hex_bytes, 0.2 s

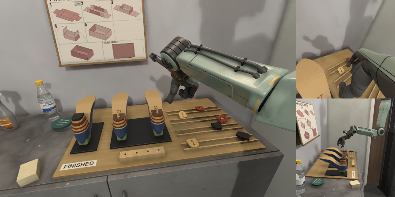R 108 271 552, -22 94 27, 78 0 63, 37, tips 18 17 138, 20 96 139, 8 52 89, -14 48 79. Base. Camera 423, -2 43 90, 100 5 0

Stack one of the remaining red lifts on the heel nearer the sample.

7D49B38678D07CA5EBACE8128027FD800800800800800800800800800800800800
